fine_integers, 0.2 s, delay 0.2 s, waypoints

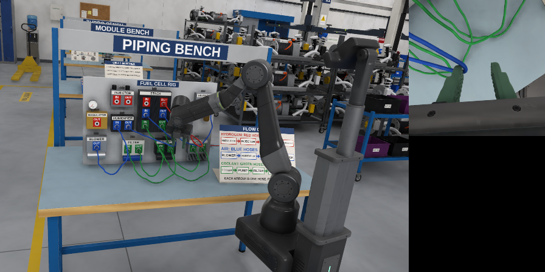R 541 234 220, 38 -22 -90, -64 -76 -9, 38. Base. Camera -853 927 753, 82 -49 -30, -48 -87 11
54135,23408,21955,28014,-10610,6828,3779,0,0,0

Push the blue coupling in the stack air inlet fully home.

52961,22814,21700,27819,-10555,6346,4179,14,308,-10
